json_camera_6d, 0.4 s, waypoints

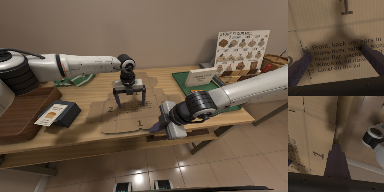R 39 161 452, -44 53 72, 15 84 -53, 0. L -73 50 572, 0 69 72, 99 -10 10, 128. Base. Head -3 46. Camera 460, 0 -70 -72
{"right": {"position": [0.039, 0.161, 0.452], "rotation": [0.885, 0.122, 0.449, 0.152, 0.836, -0.527], "gripper": 0.000}, "left": {"position": [-0.073, 0.050, 0.572], "rotation": [-0.139, -0.713, 0.688, 0.990, -0.101, 0.097], "gripper": 0.128}, "base": [0.000, 0.000, 0.000], "head": [-0.051, 0.804]}

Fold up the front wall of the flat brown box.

{"right": {"position": [0.038, 0.130, 0.445], "rotation": [0.882, 0.106, 0.458, 0.125, 0.887, -0.444], "gripper": 0.000}, "left": {"position": [-0.074, 0.062, 0.584], "rotation": [-0.137, -0.713, 0.687, 0.991, -0.097, 0.097], "gripper": 0.128}, "base": [0.000, 0.000, 0.000], "head": [-0.060, 0.803]}
